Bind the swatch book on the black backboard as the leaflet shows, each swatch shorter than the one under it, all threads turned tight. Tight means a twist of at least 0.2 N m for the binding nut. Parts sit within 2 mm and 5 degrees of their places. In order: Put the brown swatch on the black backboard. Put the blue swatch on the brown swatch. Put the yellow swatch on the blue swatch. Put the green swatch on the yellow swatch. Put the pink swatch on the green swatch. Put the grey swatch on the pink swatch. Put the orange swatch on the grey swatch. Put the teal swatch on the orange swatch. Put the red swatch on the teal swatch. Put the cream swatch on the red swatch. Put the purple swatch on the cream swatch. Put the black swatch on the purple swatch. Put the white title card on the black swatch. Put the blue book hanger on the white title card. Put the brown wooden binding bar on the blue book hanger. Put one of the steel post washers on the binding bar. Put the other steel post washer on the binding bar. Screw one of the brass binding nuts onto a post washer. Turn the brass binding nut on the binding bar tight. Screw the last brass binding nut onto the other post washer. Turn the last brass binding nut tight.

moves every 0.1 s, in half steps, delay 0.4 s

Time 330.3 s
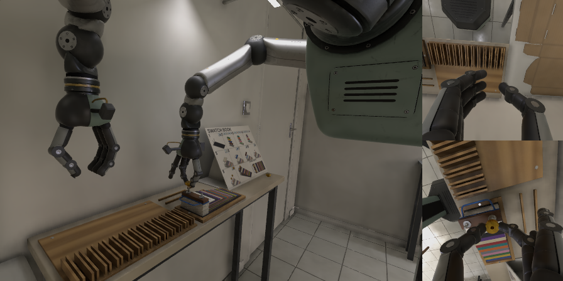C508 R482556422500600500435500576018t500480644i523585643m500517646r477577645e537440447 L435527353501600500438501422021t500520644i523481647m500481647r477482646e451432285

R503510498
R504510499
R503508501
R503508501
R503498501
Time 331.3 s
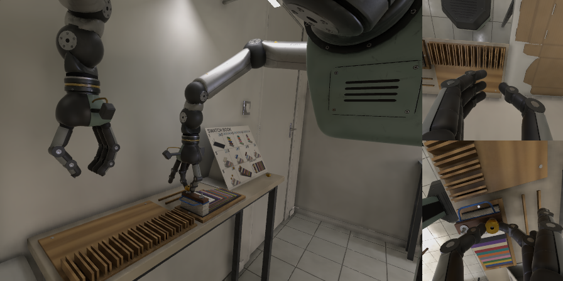C508 R481560422499600500435500576018t500480644i523585643m500516646r477577645e537443448 L435527353501600500438501422021t500520644i523481647m500481647r477482646e451432285

hold
R503498501500524500500
R503498501500562500500
R503498501500584500500
R503498501500588500500
R503500501500590500500
R502498499500590500500
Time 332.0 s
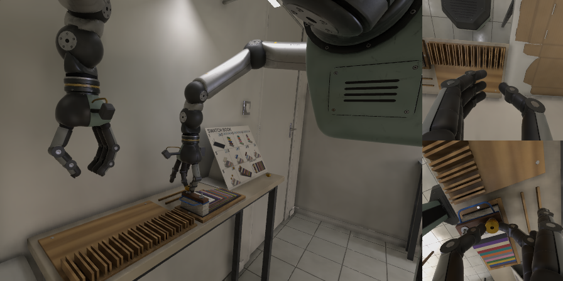C508 R481560422500600500446500584018t500480644i523585643m500516646r477577645e537443448 L435527353501600500438501422021t500520644i523481647m500481647r477482646e451432285

R502498499500590500500
R503500501500590500500
R501498502500588500500
R501498502500590500500
R501498502500590500500
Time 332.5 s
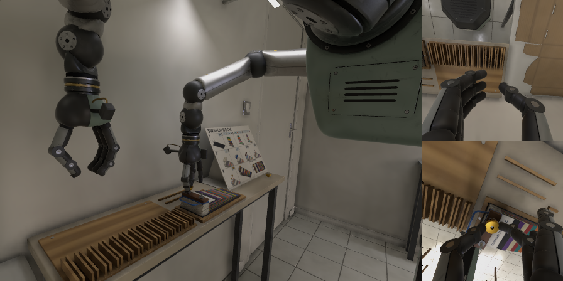C508 R482560422500600501527500596018t500480644i523585643m500516646r477577645e539451452 L435527353501600500438501422021t500520644i523481647m500481647r477482646e451432285

R501498502500590500500
R503500501500588500500
R503500501501590502500
R503500501500590500500
R504500502500590500500
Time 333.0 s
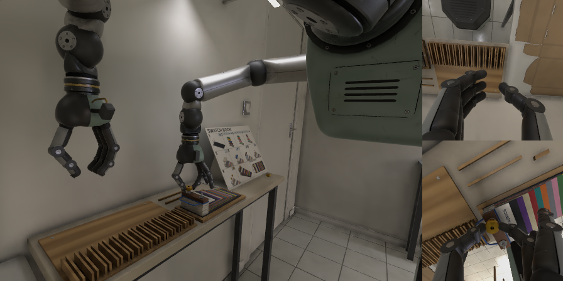C508 R482560422500600501590500543018t500480644i523585643m500516646r477577645e540458454 L435527353501600500438501422021t500520644i523481647m500481647r477482646e451432285

R504498502500590500500
R503500501500590500500
R503500501502590499500
R503498501502590499500
R503500501500592500500
